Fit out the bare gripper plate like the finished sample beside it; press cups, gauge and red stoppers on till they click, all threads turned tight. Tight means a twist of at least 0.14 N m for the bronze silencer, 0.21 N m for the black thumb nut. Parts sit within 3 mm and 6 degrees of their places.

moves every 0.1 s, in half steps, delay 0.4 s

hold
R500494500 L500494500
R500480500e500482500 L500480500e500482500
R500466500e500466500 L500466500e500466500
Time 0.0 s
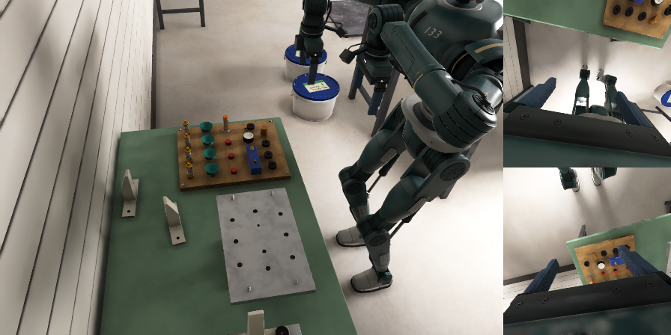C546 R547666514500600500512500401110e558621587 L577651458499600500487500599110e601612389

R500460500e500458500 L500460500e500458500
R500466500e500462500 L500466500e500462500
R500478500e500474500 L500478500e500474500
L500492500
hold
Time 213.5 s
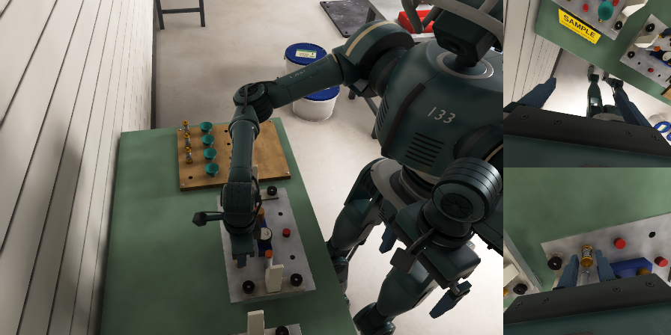C546 R497697370501600500484500599032e503641445 L565641323500600500459500591110e623611281

R461500591500494500500
R460516593500494500500
R460522593500494500500
R461524591501494499500
R461526591501492499500
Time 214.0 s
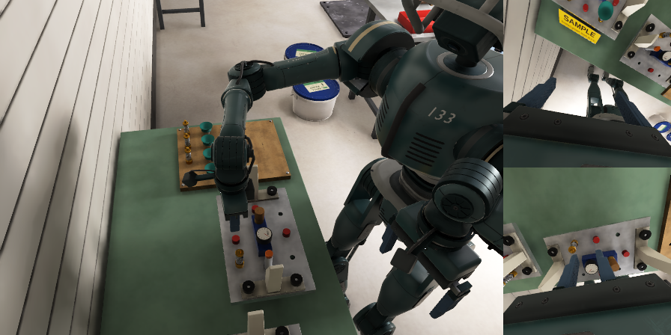C546 R490680385500600500480500598032e500635461 L565641323500600500459500591110e623611281

R461526591500492500500
R460526593500494500500
R461526591500494500500
R460524593500494500500
R460524593500494500500
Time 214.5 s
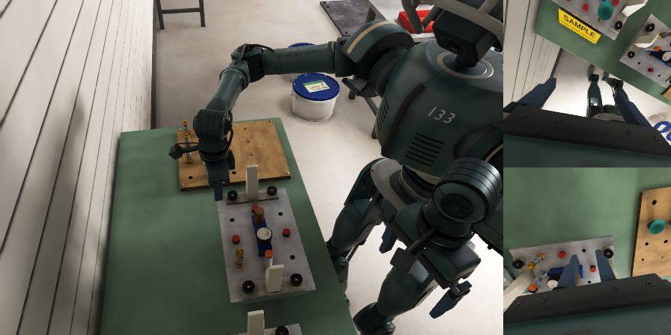C546 R480687411501600500473500596032e503636484 L565641323500600500459500591110e623611281

R461524591501494501500
R461524591501494501500
R460526593500494500500
R460526593500494500500
R461526591500494500500
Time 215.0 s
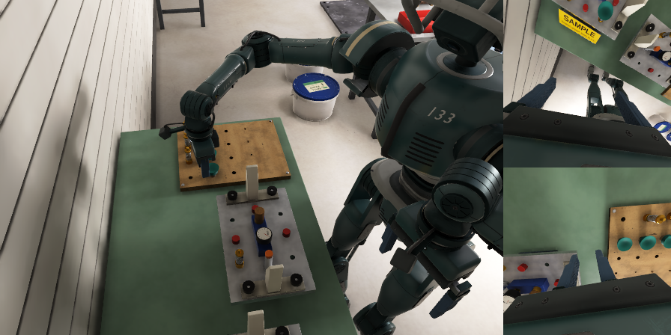C546 R470693434501600500468500595032e509636498 L565641323499600500459500591110e623611281

R461526588500494500500
R465530581501494501500
R471532568501494501500
R482534543
R494532516e501502499
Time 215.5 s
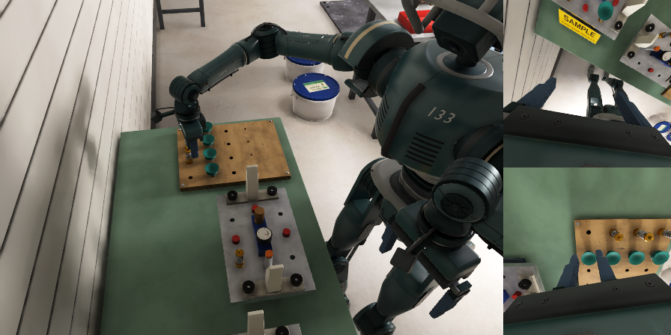C546 R459700460501600500462500593032e515635508 L565641323499600500459500591110e623611281

R499518501
R499504499
hold
hold
hold
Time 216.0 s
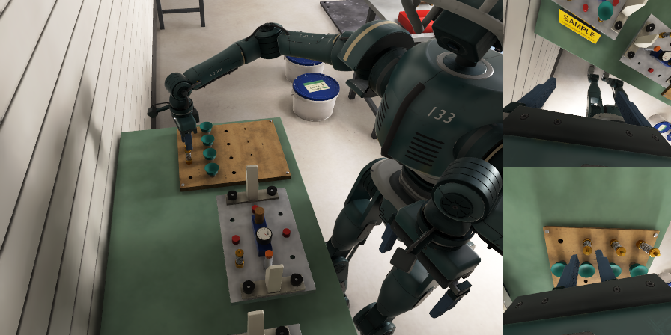C546 R453709476501600501459500591032e517637510 L565641323500600500459500591110e623611281

R499520501
R497540503
R499554501
R499558499499500501500
R501556499
R500546500
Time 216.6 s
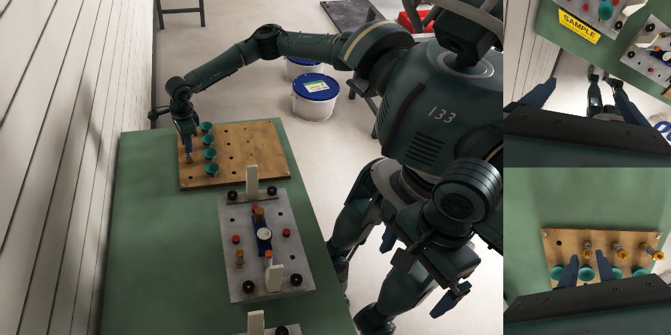C546 R453714476501600501459499591032e516638509 L565641323500600500459500591110e623611281

R500526500
R500510500
hold
hold
R500500500500500500481
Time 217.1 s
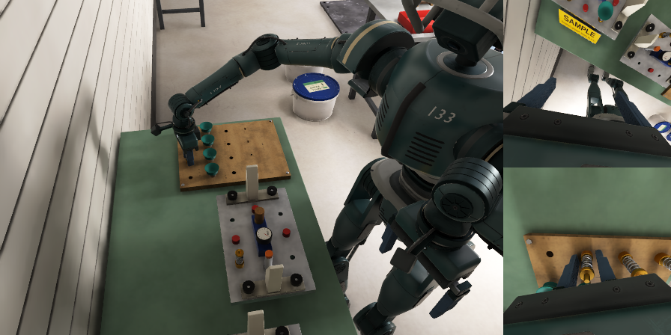C546 R453726476500600501459500591032e515643505 L565641323500600500459500591110e623611281

R500500500
hold
hold
hold
hold
R501472499
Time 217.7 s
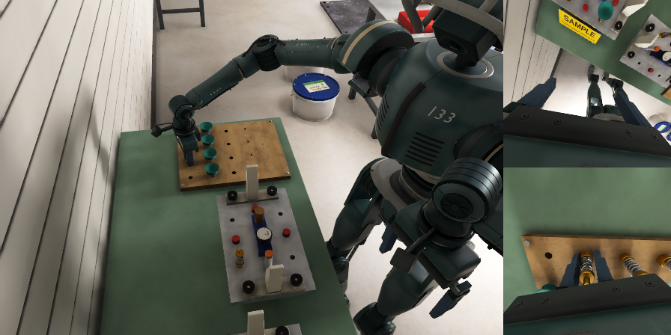C546 R453727476500600501459499591022e515644505 L565641323500600500459500591110e623611281

R505442494
R523430472
R543432447499496499500
R552436434501494499500
R554440431501494499500
R557442428499494499500
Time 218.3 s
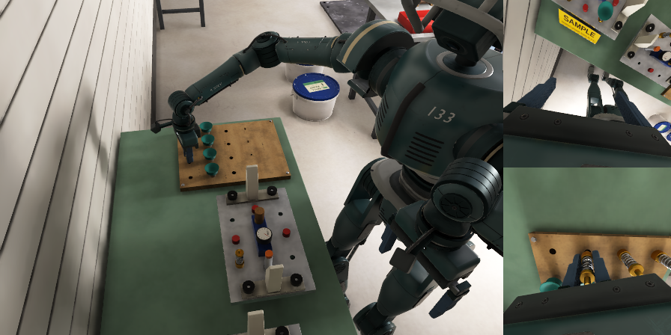C546 R454719474500600501459499591021e517639509 L565641323500600500459500591110e623611281

R557444428499494499500
R558444426
R560444425501494499500e482488481
R558448423501492499500
R558452423499494499500
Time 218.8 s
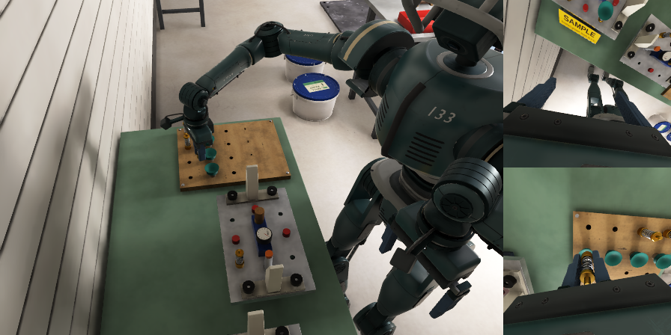C546 R468702456500600500454500589021e517635511 L565641323500600500459500591110e623611281

R562458422499494499500
R564464420
R564472417500494500500
R565478416500494500500
R565484416499494499500
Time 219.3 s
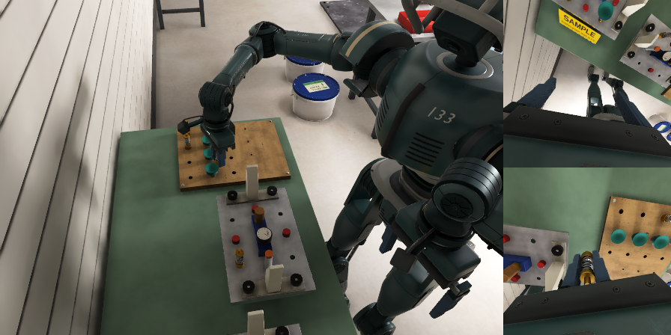C546 R484687434500600500449500586021e511634502 L565641323500600500459500591110e623611281

R566488417500494497500
R568496416500494500500e478502410
R566500414500494500500
R565504416500494500500
R565510416499494499500
